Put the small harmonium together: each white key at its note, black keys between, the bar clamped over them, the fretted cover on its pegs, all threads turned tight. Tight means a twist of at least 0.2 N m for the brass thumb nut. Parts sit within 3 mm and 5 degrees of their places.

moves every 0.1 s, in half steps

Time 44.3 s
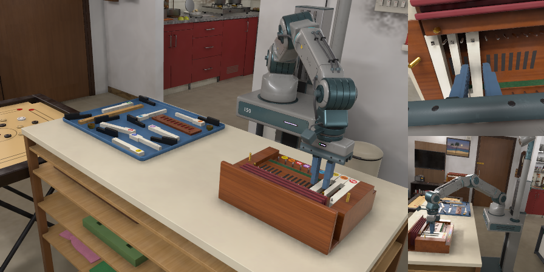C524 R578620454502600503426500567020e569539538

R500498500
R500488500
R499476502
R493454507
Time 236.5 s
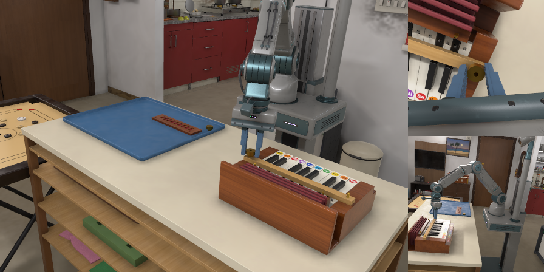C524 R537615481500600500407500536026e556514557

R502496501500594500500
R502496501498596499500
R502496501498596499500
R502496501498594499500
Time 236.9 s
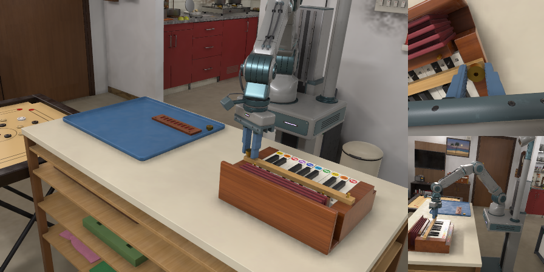C524 R537615482500600500453500589026e562514555

R502496501498594499500
R503496499498594499500
R501496498498594499500
R501496498498594499500
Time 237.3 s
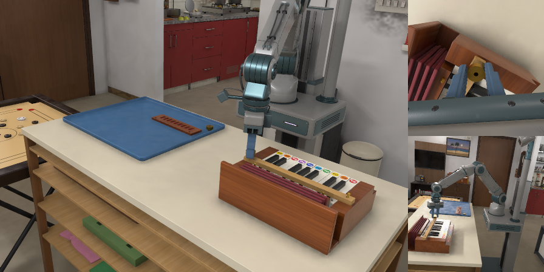C524 R537615482500600500523500597026e567515553

R501496498498596499500
R501496498498596499500
R501496498497594501500
R501496498497594501500
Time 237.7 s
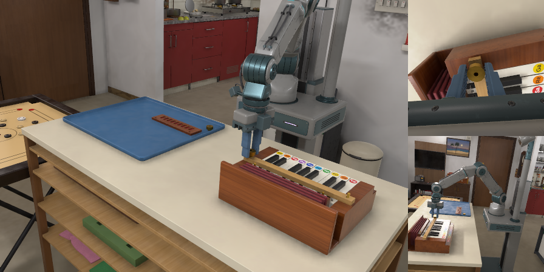C524 R537615482500600501576499565026e573516552

R501496498498594499500
R501496498498584499500
R500496500499568502500
R500496500499544502500
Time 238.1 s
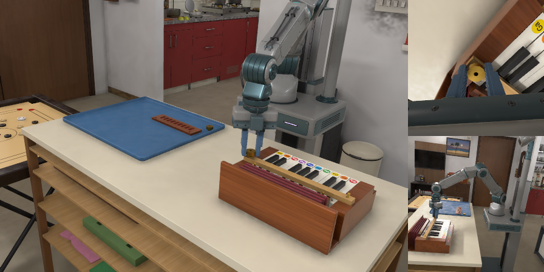C524 R538616482500600501600500500026e578518550

R500496500500518500500
R500496500500504500500
hold
R498496499498500499511
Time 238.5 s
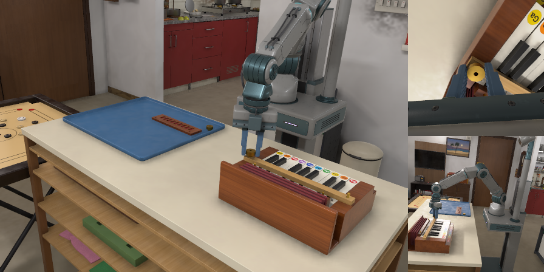C524 R538616482500600501600500492026e579518550

R498496499498492499500
R500498500500478500500
R502502501502450501500
R500500500501418503500
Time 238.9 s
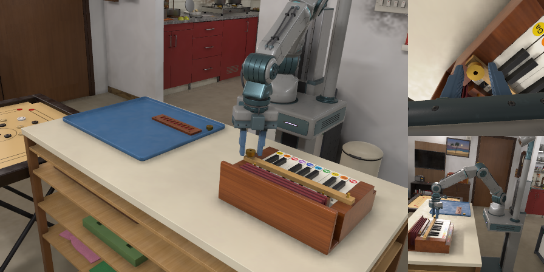C524 R538615482500600500598500519037e577518550

R499500502499398502500
R499500502500392500500
R497500501502392501500
R500500500502394501500
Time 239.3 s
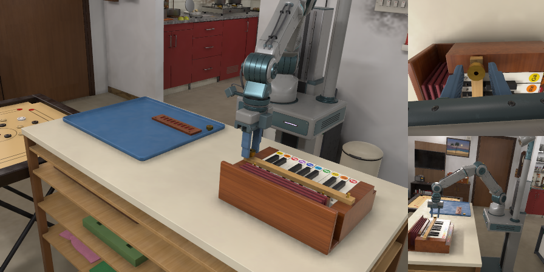C524 R537615482499600500554500584037e571515553

R500500500502394501500
R500498500500392500500
R500498500500392500500
R500500500501394503500
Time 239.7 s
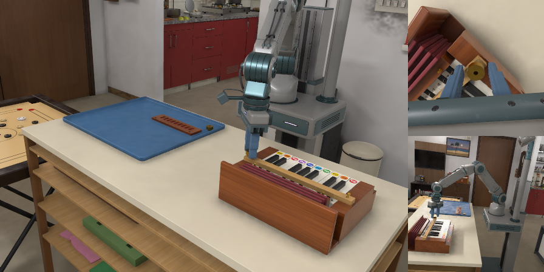C524 R537615482500600499476501597037e564514555

R500500500501394503500
R502500501502392501500
R501500503502392501500
R500500500502394501500
